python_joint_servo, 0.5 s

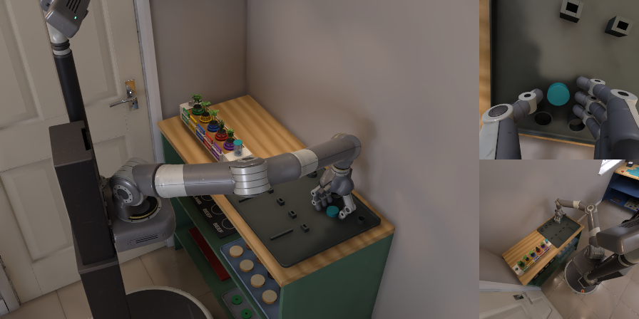R joints 43 71 68 72 -90 92 -117, 725 -108 30, -1 2 -100, -37 93 2, 60, tips 0 -43 176, 30 40 178, 0 40 178, -30 40 178. Torso joints 742. Base. Camera -47 -1231 1309, 27 73 -62, 94 -35 0
arm.servo_j([0.750, 1.237, 1.190, 1.252, -1.573, 1.599, -2.044])
arm.gripper.move(0.060)
arm.move_thumb(0.000, -0.043, 0.176)
arm.move_index(0.030, 0.040, 0.178)
arm.move_middle(0.000, 0.040, 0.178)
arm.move_ring(-0.030, 0.040, 0.178)
torso.move(0.742)
base.move(0.000, 0.000, 0.000)

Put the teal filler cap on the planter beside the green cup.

arm.servo_j([0.748, 1.237, 1.190, 1.250, -1.573, 1.602, -2.046])
arm.gripper.move(0.044)
arm.move_thumb(0.000, -0.033, 0.176)
arm.move_index(0.030, 0.032, 0.178)
arm.move_middle(0.000, 0.032, 0.178)
arm.move_ring(-0.030, 0.031, 0.178)
